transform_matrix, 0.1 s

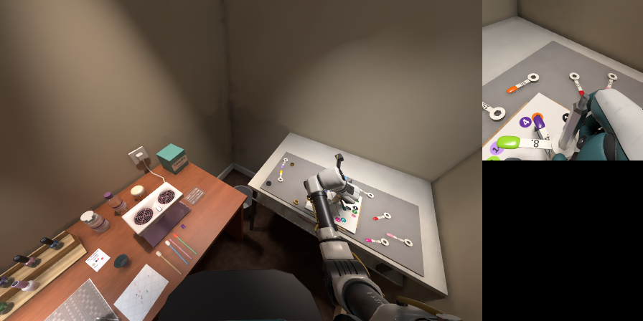R 478 -474 882, 39 -16 -91, -40 -92 -1, 13, tips 17 27 107, 17 66 108, 6 45 64, -10 42 57, -22 41 52. Base. Camera 76 -6 1516, 70 -1 -72, -2 -100 0
matrix: 0.833 -0.396 0.385 0.478 -0.362 -0.918 -0.161 -0.474 0.418 -0.005 -0.909 0.882; gripper: 0.013; thumb: 0.017 0.027 0.107; index: 0.017 0.066 0.108; middle: 0.006 0.045 0.064; ring: -0.010 0.042 0.057; little: -0.022 0.041 0.052
base: 0.000 0.000 0.000

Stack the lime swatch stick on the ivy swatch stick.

matrix: 0.833 -0.396 0.387 0.479 -0.362 -0.918 -0.161 -0.474 0.419 -0.005 -0.908 0.879; gripper: 0.015; thumb: 0.017 0.025 0.107; index: 0.017 0.068 0.108; middle: 0.007 0.045 0.064; ring: -0.011 0.043 0.057; little: -0.021 0.040 0.053
